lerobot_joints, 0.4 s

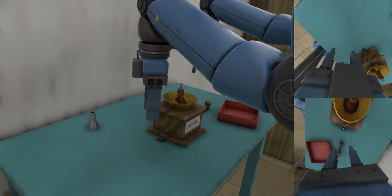R joints -8 22 85 3 -107 58, 556 -139 191, -1 4 -100, 75 66 2, 37. L joints -3 -6 117 0 -111 62, 387 201 173, 0 0 -100, 86 -52 0, 50. Torso joints 816. Base. Camera -11 501 391, 76 -55 -36, -57 -82 5
{"right_j1.pos": -8.0, "right_j2.pos": 21.8, "right_j3.pos": 85.0, "right_j4.pos": 2.7, "right_j5.pos": -107.3, "right_j6.pos": 57.7, "right_grip.pos": 40, "left_j1.pos": -2.6, "left_j2.pos": -6.2, "left_j3.pos": 117.5, "left_j4.pos": 0.2, "left_j5.pos": -111.2, "left_j6.pos": 61.7, "left_grip.pos": 54, "t1.pos": 816.1, "forward.pos": 0.0, "left.pos": 0.0, "turn_left.pos": 0.0}

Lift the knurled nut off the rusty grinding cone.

{"right_j1.pos": -9.6, "right_j2.pos": 20.8, "right_j3.pos": 87.3, "right_j4.pos": 13.5, "right_j5.pos": -108.3, "right_j6.pos": 76.0, "right_grip.pos": 40, "left_j1.pos": -2.6, "left_j2.pos": -6.2, "left_j3.pos": 117.5, "left_j4.pos": 0.2, "left_j5.pos": -111.2, "left_j6.pos": 61.7, "left_grip.pos": 54, "t1.pos": 816.1, "forward.pos": 0.0, "left.pos": 0.1, "turn_left.pos": 0.0}
